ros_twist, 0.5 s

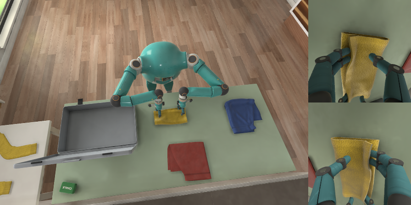R 426 -85 45, 28 0 -96, -96 -3 -28, 43, tips 0 -31 146, 12 29 147, -12 30 147. L 433 104 45, 29 1 -96, 96 3 29, 44, tips 0 31 145, 12 -30 147, -12 -30 147. Base. Camera 876 -189 1269, -41 6 -91, 13 99 0

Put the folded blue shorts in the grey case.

right_twist: {linear: {x: -0.068, y: 0.003, z: 0.017}, angular: {x: 0.00, y: 0.22, z: 0.00}}
right_gripper: {position: 0.047}
right_thumb: {thumb_x: 0.000, thumb_y: -0.004, thumb_z: 0.000}
right_index: {index_x: 0.000, index_y: 0.004, index_z: 0.000}
right_middle: {middle_x: 0.000, middle_y: 0.002, middle_z: 0.000}
left_twist: {linear: {x: -0.066, y: -0.001, z: 0.016}, angular: {x: 0.00, y: 0.22, z: 0.00}}
left_gripper: {position: 0.046}
left_thumb: {thumb_x: 0.000, thumb_y: 0.000, thumb_z: 0.000}
left_index: {index_x: 0.000, index_y: -0.002, index_z: 0.000}
left_middle: {middle_x: 0.000, middle_y: -0.002, middle_z: 0.000}
cmd_vel: {linear: {x: 0.000, y: 0.000}, angular: {z: 0.000}}
